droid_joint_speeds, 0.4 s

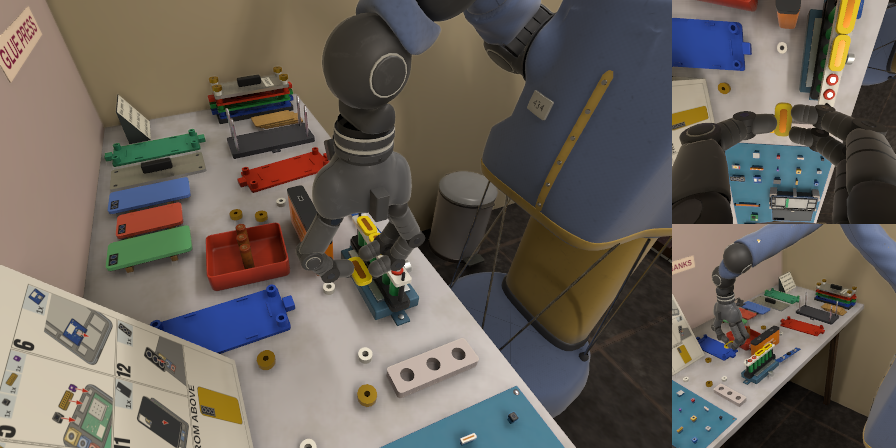R joints 133 -2 -116 92 -61 41 5, 695 212 149, 1 0 -100, -100 1 -1, 15, tips 0 -20 159, 15 17 160, -15 17 160. Torso joints 490. Camera 842 524 530, -26 -70 -66, -93 37 -2

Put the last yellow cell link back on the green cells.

[-0.02, 0.19, 0.14, 0.49, 0.05, -0.22, 0.32, 1.00, 0.000, 0.000, 0.000, 0.000, 0.000, 0.000, 0.000, 0.000, 0.000, 0.002]
